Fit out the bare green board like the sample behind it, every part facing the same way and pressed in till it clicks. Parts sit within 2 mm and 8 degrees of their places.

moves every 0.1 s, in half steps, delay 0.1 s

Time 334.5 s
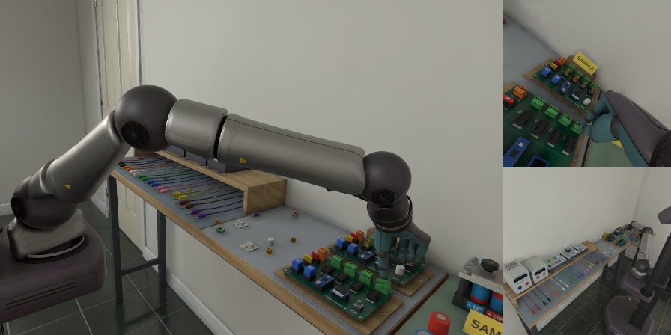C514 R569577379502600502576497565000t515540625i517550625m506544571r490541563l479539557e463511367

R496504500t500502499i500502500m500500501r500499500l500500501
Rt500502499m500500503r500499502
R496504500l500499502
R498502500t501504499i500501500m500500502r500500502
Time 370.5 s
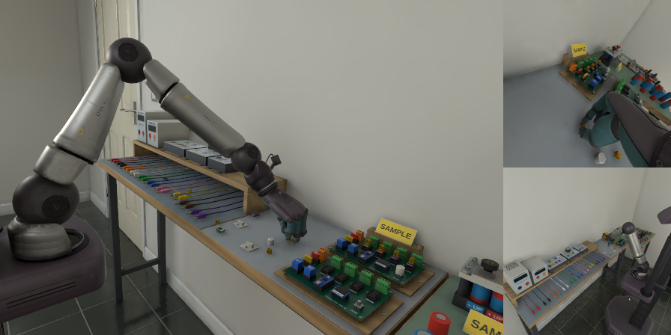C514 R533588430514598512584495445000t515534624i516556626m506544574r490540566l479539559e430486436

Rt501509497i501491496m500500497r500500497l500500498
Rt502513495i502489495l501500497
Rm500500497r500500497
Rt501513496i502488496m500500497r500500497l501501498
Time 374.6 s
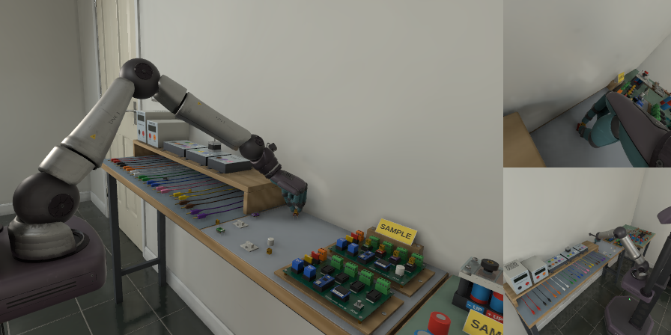C514 R541585472519597514592487462000t516536624i516554626m506545563r490543556l478542551e430495451

hold
hold
hold
hold
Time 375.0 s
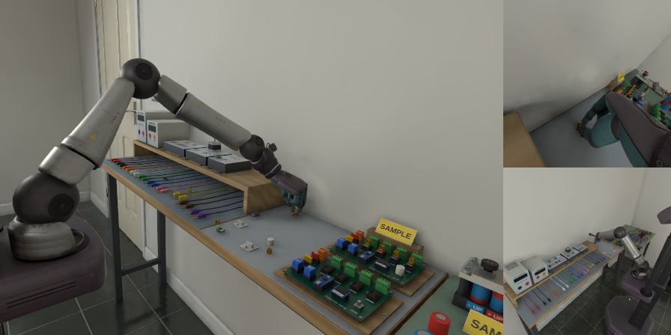C514 R541585472519597514592487462000t516536624i516555626m506545563r490543556l478542551e430495451

hold
hold
Rt500511497i502487495
hold
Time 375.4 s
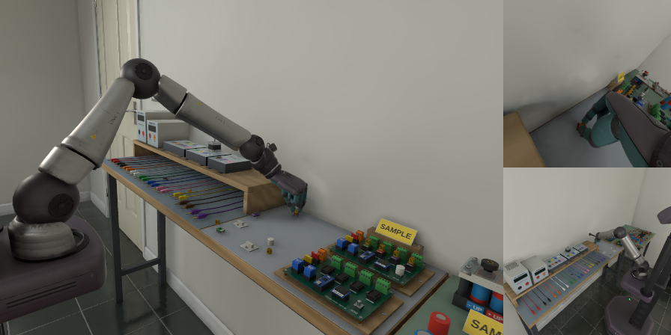C514 R541585472519597514592487462000t516536624i516555626m506545563r490543556l478542551e430495451

hold
R500498498500494500500
R500498498500488500500
R500500498500484502500
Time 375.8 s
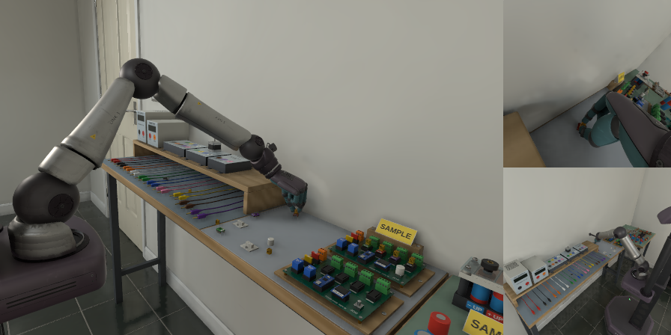C514 R541585472519597514592487463000t515536624i516555626m506545563r490543556l478542551e430495450

R500500498500484502500
hold
hold
R500502498
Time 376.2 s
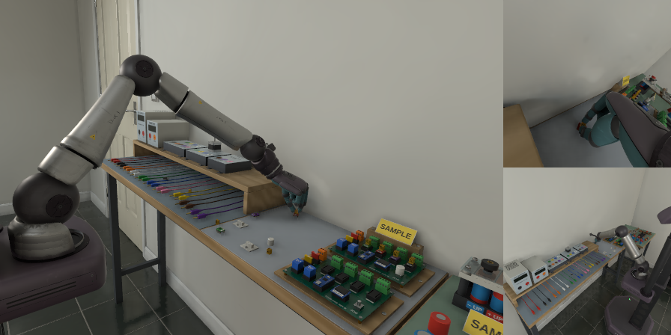C514 R541585472517597515595488471000t515536624i516555626m506545563r490543556l478542551e432493447

hold
hold
hold
hold
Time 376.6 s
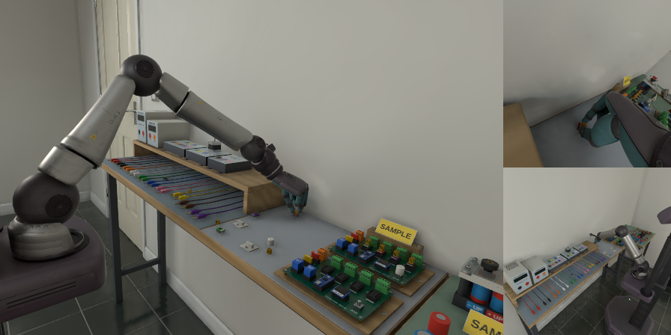C514 R541585472517597515595488472000t515535624i516554626m506545563r490543556l478542551e432494447

hold
hold
hold
hold
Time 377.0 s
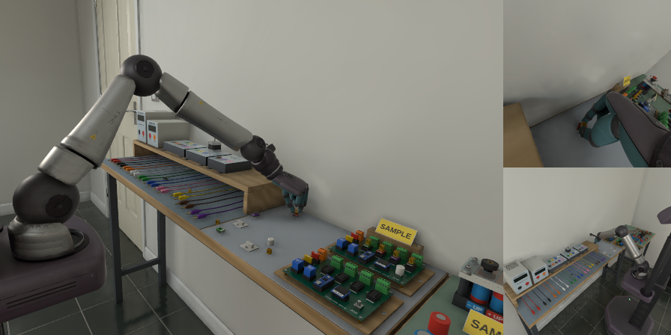C514 R541585472517597515595488472000t515535624i516554626m506545563r490543556l478542551e432494447

R498500498
hold
Rt502512496i502488495
hold
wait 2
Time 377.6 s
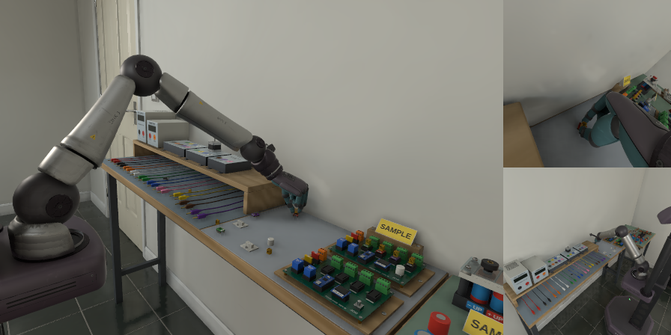C514 R541586472517597515595488472000t515535624i516554625m506545563r490543556l478542551e432494447

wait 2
R500498500499508506500
R500498500499518510500
R502498500499524514500
R500498500499524514500
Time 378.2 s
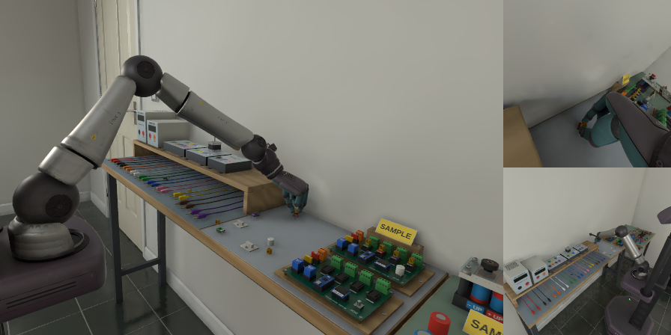C514 R541585472515598514594490468000t515535624i516554625m506545563r490543556l478542551e433494447

R500498498499516510500
R500498498499508506500
R500500498
R500502498
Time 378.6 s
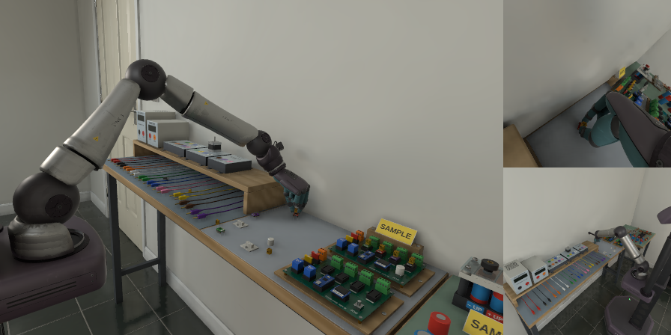C514 R541585472510599512590496457000t515535624i516554625m506545563r490543556l478542551e435496448

R500504498
hold
hold
hold
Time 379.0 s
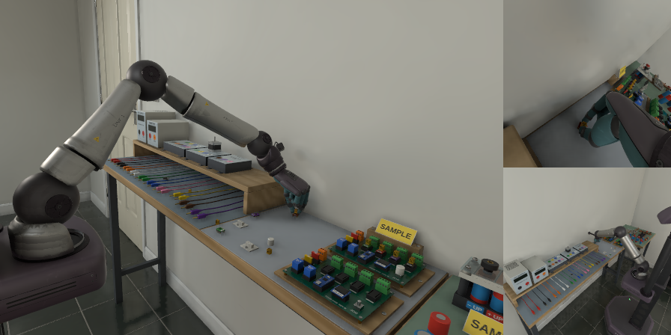C514 R541586472509599512590497457000t515535624i516554625m506545563r490543556l478542551e435496448

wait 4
Rt503513496i502489496
hold
hold
Rt501506498i501494498
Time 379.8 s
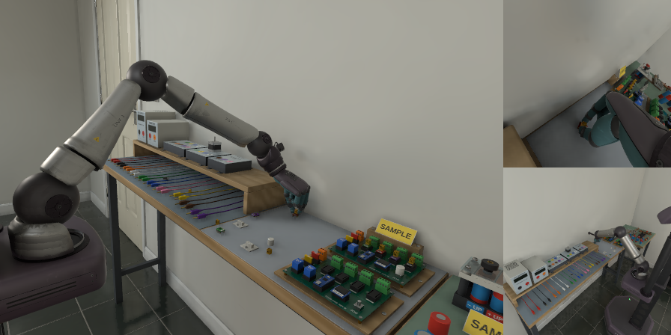C514 R541586472509599512590497457000t516536624i516554625m506545563r490543556l478542551e435496448

Rt499500500i500499500
Rt499498500i500502500
Rt499496500i499504500
hold
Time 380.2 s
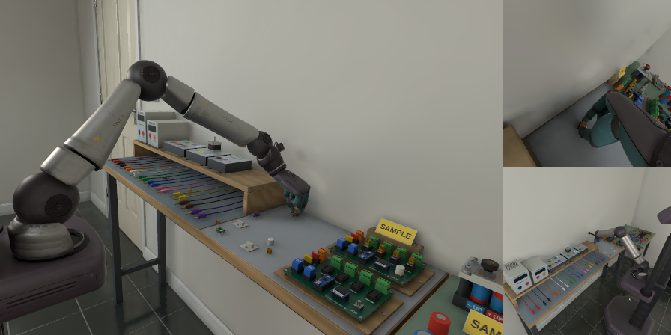C514 R541586472509599512590497457002t515534624i516556626m506545563r490543556l478542551e435496448

Rt500498500i499503500m500500501
Rt500501500i500503500m500501503r500497503l500500503
Rt500501500m500499506r500498506l501498505
Ri500502500m500498508r500499504l501496504
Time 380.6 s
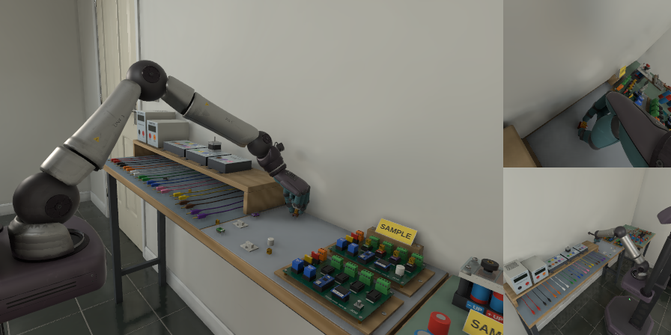C514 R541586472509599512590497457006t515531624i516559626m506546564r490542557l478542552e435496448

R498498500r500500503l501498504
R496496500m500500502r500500502l501499503
R496494500m500500502
R496490498m500500502r500500502l500500502
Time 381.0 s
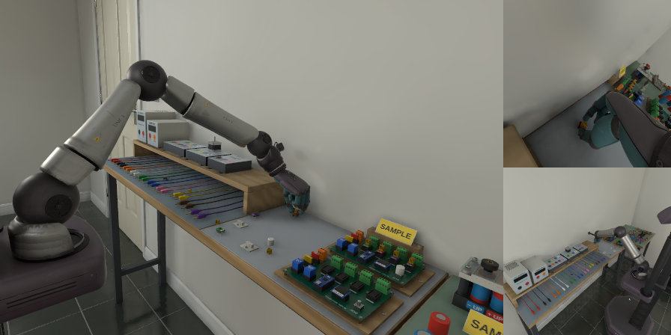C514 R541586473509599512590497457005t515532624i516561626m506544571r490540562l479539557e435496448

R498488498r500500502
Rm500500502r500500502
Rr500500502
R500496498
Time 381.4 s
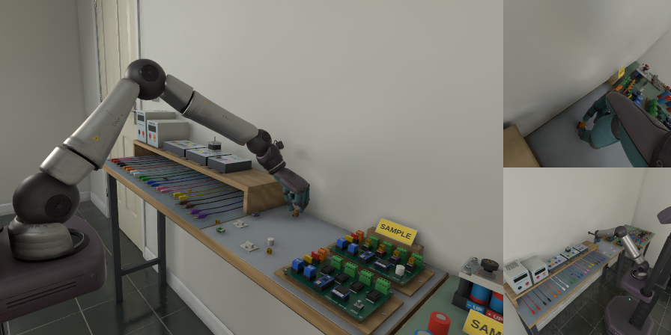C514 R540585473509599512590497457005t515532624i516561626m506544574r490540565l478539559e434496448

hold
hold
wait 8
R498488498e501494492
R498480498500498500500t500505500i500494500e499490488
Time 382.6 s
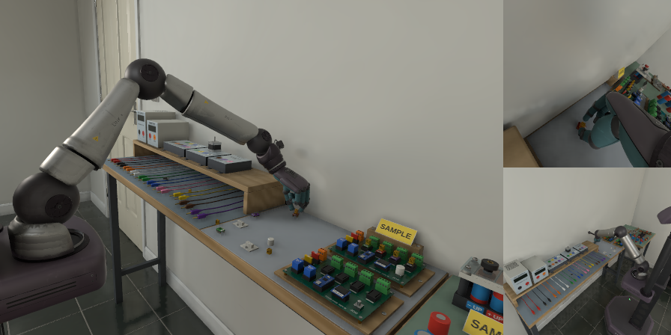C514 R540584473509599512590497457005t515532624i516561626m506544574r490540566l479539559e435496448

R498480498500486498500e502486478
R500490500498472498500i501494500
R500496500496454500500t500504500i501494500
R502498500494440499500t500504500i501495499
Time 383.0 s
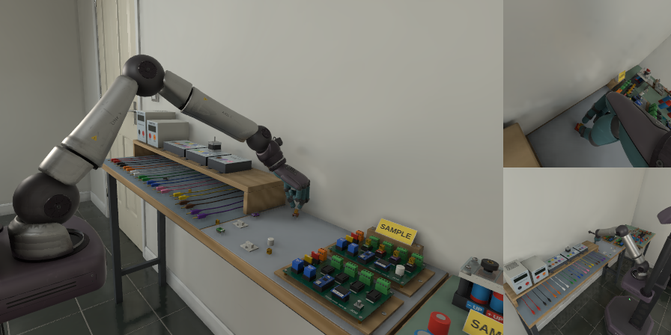C514 R540582473509599512593496464000t515537624i516556626m506544574r490540566l479539559e435493444

R502498498492430499500t500504500i500496499
R500500498492428497500t500505500
R500498500492426497500t500504499i500496499m500500499
R500498500494426497500t501508497i502490497m500500497r500500498l500501498
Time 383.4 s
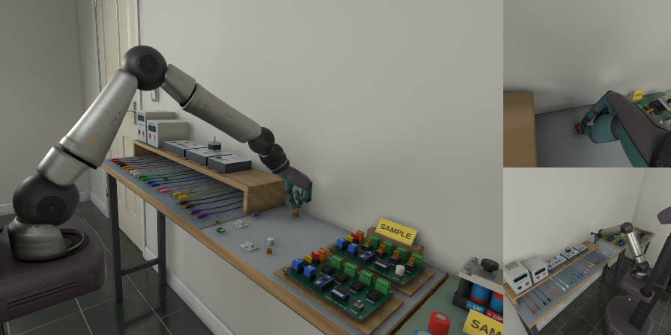C514 R541582473505599510600495502000t515540625i516553626m506544574r490540566l479539559e440489432

R502496500494426497500t501504498i501493498r500500497l501500497
R502496500494428497500m500500497r500500497l501500497
R502496502494428499500m500500497r500500497l500500498
R500496502494430499500i501496499m500500497r500501498l500501498
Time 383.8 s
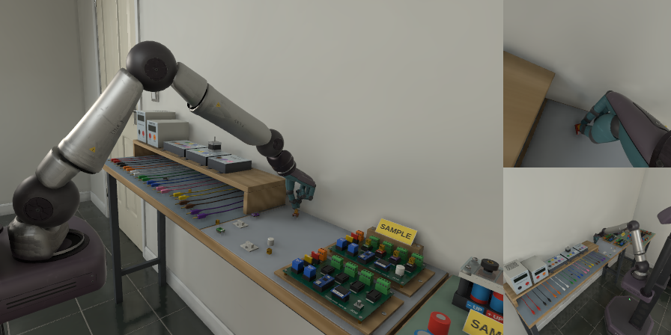C514 R541582473503600507589495545000t515540624i517551625m506544571r490540563l479539557e450490412

R500496500496436500500r500501498
R500496498496442500500
R500498500496452500500
R500498500498462498500t500504499
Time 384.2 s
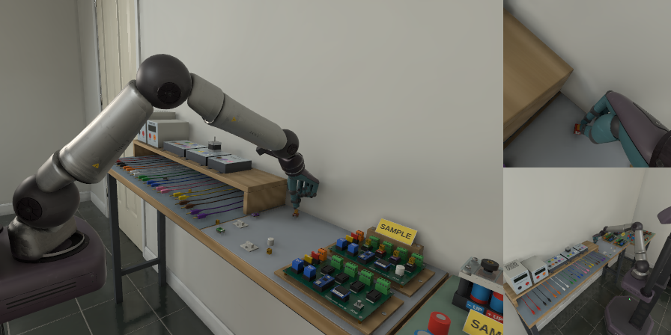C514 R541582473501600503564497576000t515540624i517551625m506544568r490541561l479540555e460498397

R498500500498474498500
R498500500500484500500i500497499
hold
R498500500500496500500
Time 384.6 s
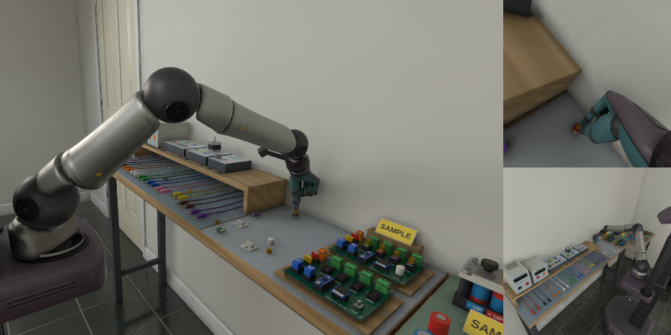C514 R541581473501600502549497587000t515539625i517550625m506544568r490541561l479540555e465503393

Ri501497499
hold
Rt500504498i500499499
Rt500503499i500501500m500500501r500500501l500500501
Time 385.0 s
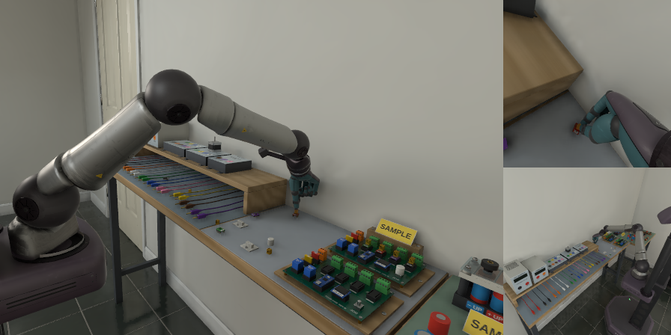C514 R541582473501600502547498588000t515538624i517549625m506544568r490541561l479540555e465504393

Rm500500503r500500502l500499502
Rt500505499i500501500r500500502
Rt500504499r500500502
Rl501500501
Rt500503499i500502500m500500501
Rr500500501l500500501
R498502500l500500501
R498506500i500501500
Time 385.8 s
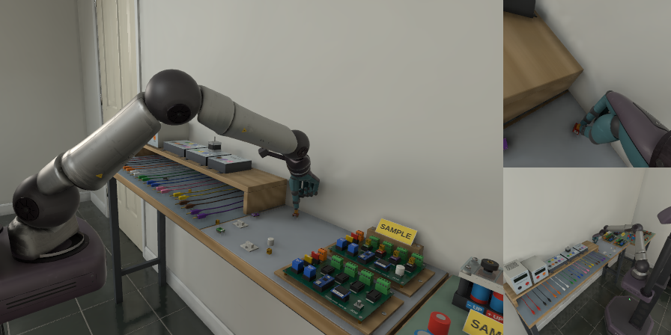C514 R541582473501600502547498588000t514538625i517549625m506544572r490541564l479539558e465504393

R498508500t500504499
hold
R498504498
R498504498
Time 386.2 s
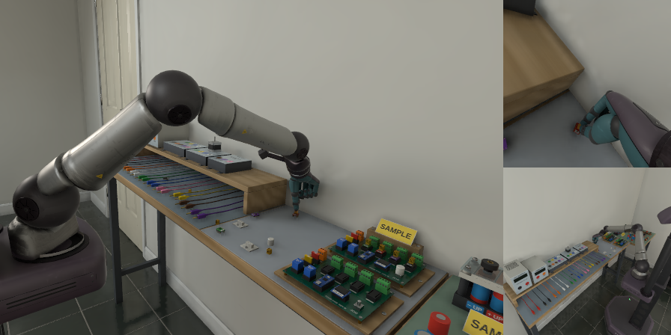C514 R541583473501600502547497588000t514538625i518549625m506544572r490541564l479539558e465504393

R498506498500500502500
R496508498t501505499
R496510498i499500500
R496512498
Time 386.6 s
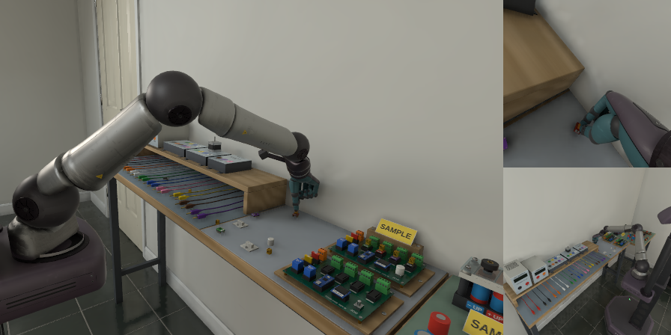C514 R541583473501600502547498588000t514538625i518549625m506544572r490541564l479539558e466504393

hold
R498514498498500502500t501507498i501496499r500500499l500500499
Rm500500498r500500498l500500498
hold
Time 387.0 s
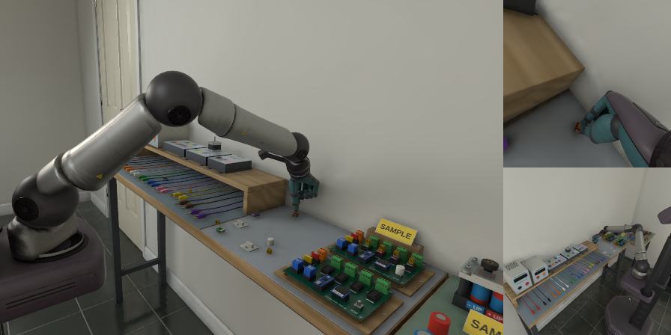C514 R541583473501600502548498588000t514539625i517550625m506544572r490541564l479539558e466504393

hold
Rm500500498r500500498l501501499
hold
hold
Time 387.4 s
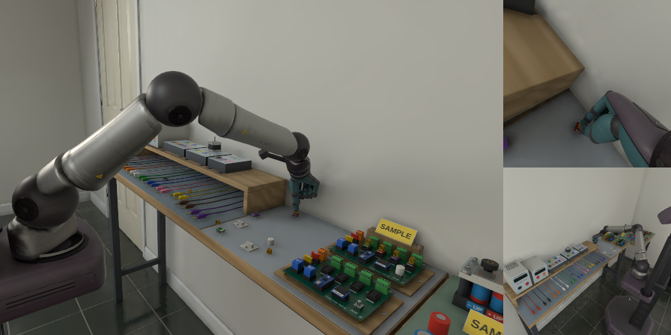C514 R541583473500600502548498588000t514539625i517550625m506544570r490541562l479540556e466504393

hold
hold
hold
R496512496500506500500
R498512496500512500500
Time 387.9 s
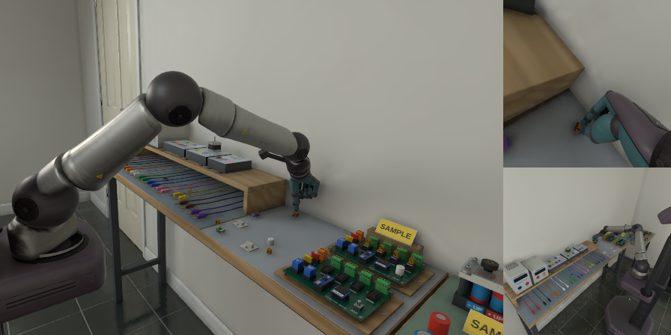C514 R541583473500600502548498588000t514539625i517550625m506544569r490541561l479540556e466504393

R498512496500516500500
R498512496500518500500
hold
hold
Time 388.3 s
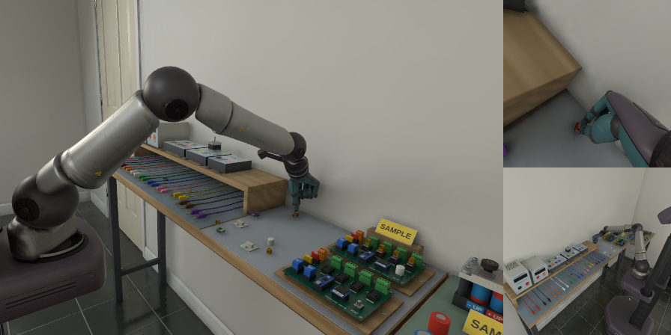C514 R541583473501600502555497584000t514540624i517550625m506544569r490541561l479540556e464502395

hold
hold
hold
hold
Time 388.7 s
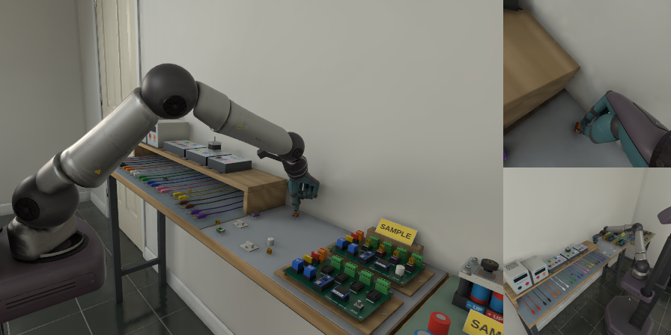C514 R541583473501600503557497582000t514540624i517550625m506544569r490541561l479540556e463501395

hold
hold
R496512496498504502500
R496514496498508502500
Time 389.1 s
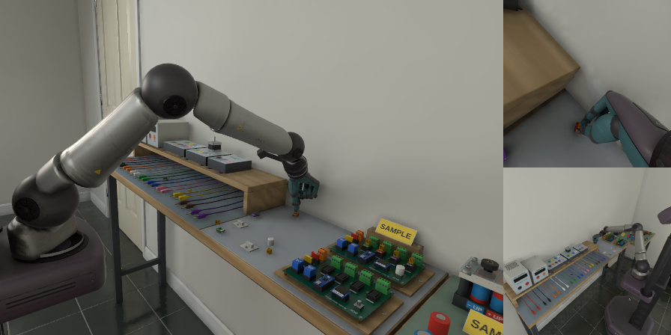C514 R541583473501600503557497582000t514540624i517550625m506544569r490541561l479540556e463501395

R496518496
R496522496
R495528493
R495534493
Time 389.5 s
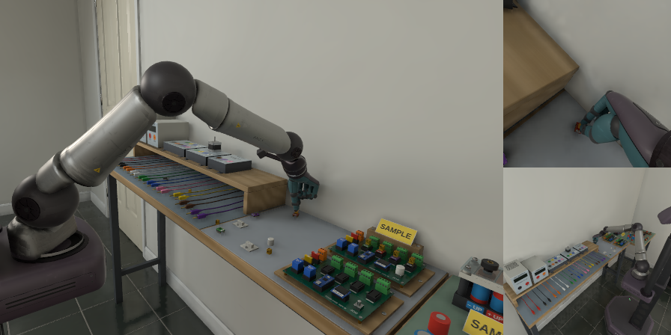C514 R541583473501600502560497580000t514540624i517550625m506544569r490541561l479540556e462500396

R495534493498500504500
Ri500494498l500500499
hold
hold
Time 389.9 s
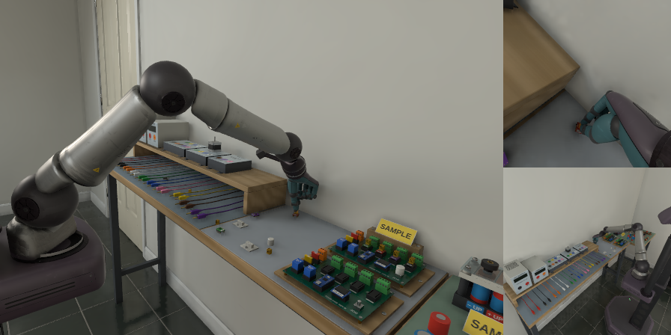C514 R541584473501600503560497580000t514540624i517550625m506544569r490541561l479540555e463500397

hold
hold
hold
hold
